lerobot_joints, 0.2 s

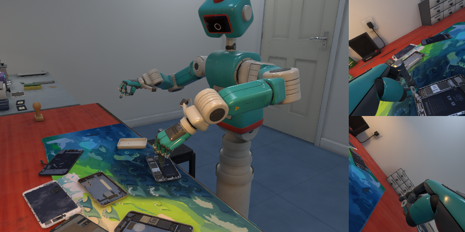R joints 13 63 -3 132 15 -47 53, 409 -220 864, 67 3 -74, 74 4 67, 0, tips 14 29 53, 12 32 82, 4 29 49, -6 27 43, -15 25 40. L joints 109 58 -108 73 120 -39 11, 476 225 831, 1 -49 -87, -100 0 -1, 4, tips 9 -21 83, 10 -41 83, 4 -29 42, -6 -27 38, -14 -27 34. Torso joints 208. Camera 745 728 1108, -49 -81 -31, -85 52 -1
{"right_j1.pos": 13.2, "right_j2.pos": 63.4, "right_j3.pos": -3.5, "right_j4.pos": 132.0, "right_j5.pos": 14.5, "right_j6.pos": -46.8, "right_j7.pos": 52.9, "right_grip.pos": 0, "right_thumb_x.pos": 13.9, "right_thumb_y.pos": 29.3, "right_thumb_z.pos": 52.8, "right_index_x.pos": 11.7, "right_index_y.pos": 31.6, "right_index_z.pos": 82.3, "right_middle_x.pos": 3.8, "right_middle_y.pos": 29.2, "right_middle_z.pos": 49.4, "right_ring_x.pos": -6.4, "right_ring_y.pos": 26.7, "right_ring_z.pos": 43.4, "right_little_x.pos": -14.6, "right_little_y.pos": 25.5, "right_little_z.pos": 39.5, "left_j1.pos": 109.2, "left_j2.pos": 58.5, "left_j3.pos": -108.2, "left_j4.pos": 73.0, "left_j5.pos": 120.3, "left_j6.pos": -39.2, "left_j7.pos": 10.9, "left_grip.pos": 6, "left_thumb_x.pos": 9.2, "left_thumb_y.pos": -21.3, "left_thumb_z.pos": 82.8, "left_index_x.pos": 10.5, "left_index_y.pos": -41.1, "left_index_z.pos": 82.7, "left_middle_x.pos": 4.2, "left_middle_y.pos": -29.0, "left_middle_z.pos": 42.5, "left_ring_x.pos": -6.2, "left_ring_y.pos": -27.3, "left_ring_z.pos": 38.3, "left_little_x.pos": -13.7, "left_little_y.pos": -27.2, "left_little_z.pos": 34.4, "t1.pos": 207.9}

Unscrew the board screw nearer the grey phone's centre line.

{"right_j1.pos": 13.3, "right_j2.pos": 63.4, "right_j3.pos": -3.5, "right_j4.pos": 132.0, "right_j5.pos": 14.6, "right_j6.pos": -46.9, "right_j7.pos": 52.9, "right_grip.pos": 0, "right_thumb_x.pos": 13.9, "right_thumb_y.pos": 29.3, "right_thumb_z.pos": 52.5, "right_index_x.pos": 11.7, "right_index_y.pos": 31.5, "right_index_z.pos": 82.5, "right_middle_x.pos": 3.8, "right_middle_y.pos": 29.2, "right_middle_z.pos": 49.3, "right_ring_x.pos": -6.4, "right_ring_y.pos": 26.7, "right_ring_z.pos": 43.4, "right_little_x.pos": -14.4, "right_little_y.pos": 25.6, "right_little_z.pos": 39.8, "left_j1.pos": 115.2, "left_j2.pos": 60.0, "left_j3.pos": -116.3, "left_j4.pos": 81.1, "left_j5.pos": 106.8, "left_j6.pos": -32.2, "left_j7.pos": 33.0, "left_grip.pos": 0, "left_thumb_x.pos": 9.1, "left_thumb_y.pos": -32.5, "left_thumb_z.pos": 79.5, "left_index_x.pos": 12.0, "left_index_y.pos": -30.7, "left_index_z.pos": 79.8, "left_middle_x.pos": 4.1, "left_middle_y.pos": -29.0, "left_middle_z.pos": 42.5, "left_ring_x.pos": -6.3, "left_ring_y.pos": -27.4, "left_ring_z.pos": 38.3, "left_little_x.pos": -13.3, "left_little_y.pos": -27.2, "left_little_z.pos": 34.3, "t1.pos": 207.7}
